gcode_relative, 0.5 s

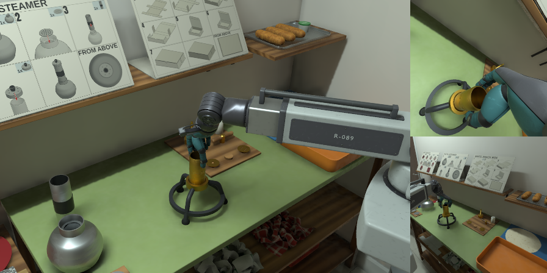R 632 136 984, -15 1 -99, 85 -52 -13, 59, tips 15 10 122, 24 84 123, 6 85 123, -9 31 78, -18 32 69. Base. Camera 21 998 1709, 48 -71 -52, -82 -58 3

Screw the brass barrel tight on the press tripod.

G91 G1 X0.4 Y2.0 Z-0.1 A0.0 B0.2 C63.3 S59.4
